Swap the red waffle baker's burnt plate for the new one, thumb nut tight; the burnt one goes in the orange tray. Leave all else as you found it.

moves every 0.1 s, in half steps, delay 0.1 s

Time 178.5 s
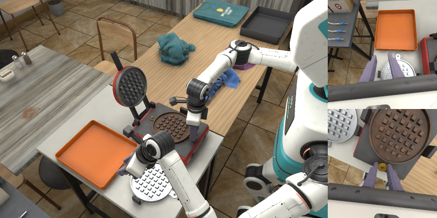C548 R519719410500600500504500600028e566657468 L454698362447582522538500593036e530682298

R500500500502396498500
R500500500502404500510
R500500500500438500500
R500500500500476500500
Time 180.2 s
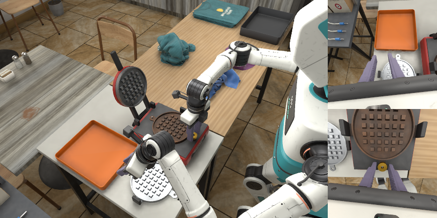C548 R519719410500600501579500562038e566659467 L454698362447582522538500593036e530682298

R500500500498604500500
R500500500500604500500
R500500500500604500500
R500500500500604502500
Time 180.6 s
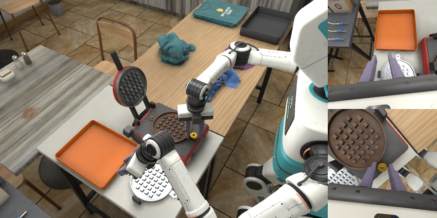C548 R519719410500600500599500486038e566659467 L454698362447582522538500593036e530682298

R500500500500604502500
R500500500500604500500
R500500500500604500500
R500500500500604500500
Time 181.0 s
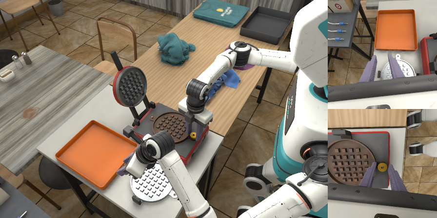C548 R519719410500600500559500419038e566659467 L454698362447582522538500593036e530682298

R500500500500604502500
R500500500500604502500
R500502500500604500500
R500502500500604500500
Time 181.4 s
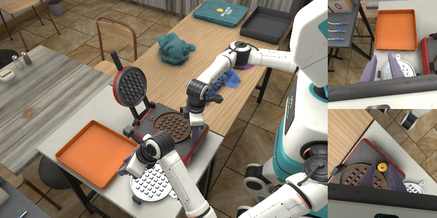C548 R519719410500600500482500402038e566659467 L454698362447582522538500593036e530682298

R500500500500604502500
R500498500500604502500
R500500500500606500500
R500500500500606500500
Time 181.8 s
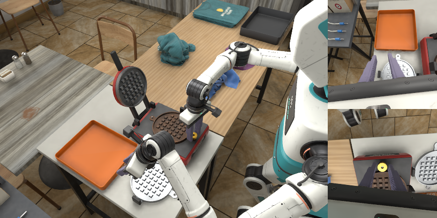C548 R519719410500600500416500445038e566659467 L454698362447582522538500593036e530682298

R500500500500596500462
R500500500500562500500
R500500500500526500500
R500500500500508500500
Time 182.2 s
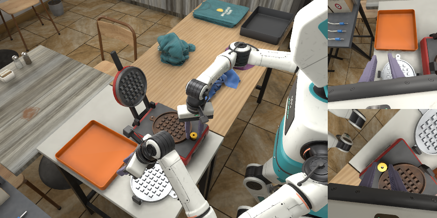C548 R519719410500600500400500491028e566659467 L454698362447582522538500593036e530682298

R500500500500494500500
R500500500500454500500
R500500500500414500500
R500500500500398500500
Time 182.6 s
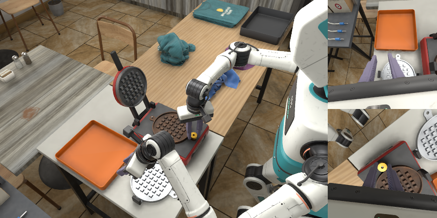C548 R519719410500600500409500459028e566659467 L454698362447582522538500593036e530682298

R500498500500396500500
R500498500500396500500
R500498500500394500500
R500498500500394498500
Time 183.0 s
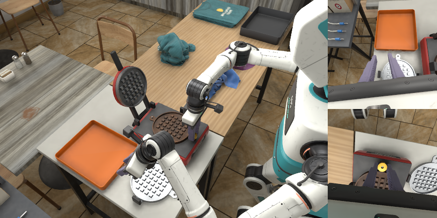C548 R519719410500600500467500406028e566658468 L454698362447582522538500593036e530682298

R500498500500394498500
R500498500500394500500
R500496500500396500500
R500496500500396500500
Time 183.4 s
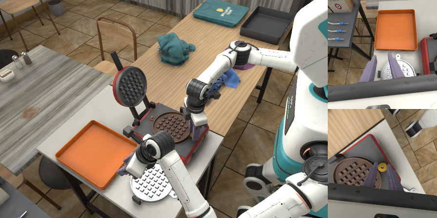C548 R519719410500600500546500411028e566658468 L454698362447582522538500593036e530682298

R500496500500394500500
R500496500502394500500
R500496500502396500500
R500496500500396498500
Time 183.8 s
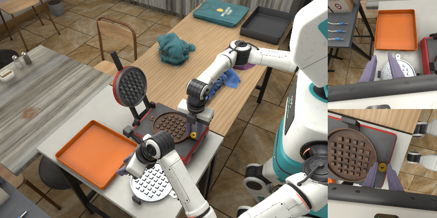C548 R519719410500600500596500472028e566658468 L454698362447582522538500593036e530682298

R500494500500394498500
R500494502500394500500
R500494500500394500500
R500494500502394500500
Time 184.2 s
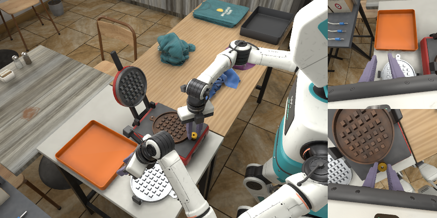C548 R519719410500600500586500551028e566658468 L453698362447582522538500593036e530682298

R500494500502396500500
R500494500502396500500
R500494500502394500500
R500492500502394500500e500506498
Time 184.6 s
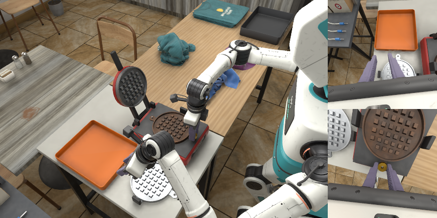C548 R519719410500600500522500598028e566657468 L454698362447582522538500593036e530682298

R500494500502396498500e499504494
R500502500502402498500
R500500500500414500500
R502500500500448500500
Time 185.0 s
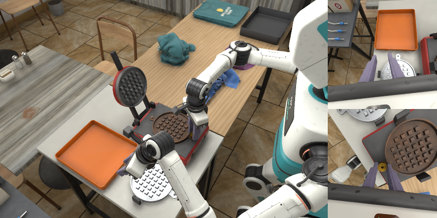C548 R519718410500600500450500587028e566658468 L454698362447582522538500593036e529682298

R500502500500482500500
R500502500
hold
R500498500
R500488500
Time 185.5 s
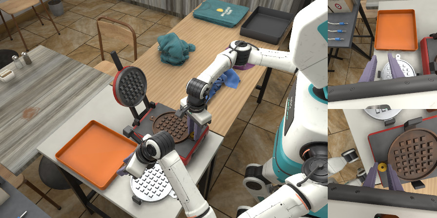C548 R519718410500600500443500582028e566658468 L454698362447582522538500593036e529682298

R500478500
R503472504501502504500
R506470509500504508500
R512480516499510515500
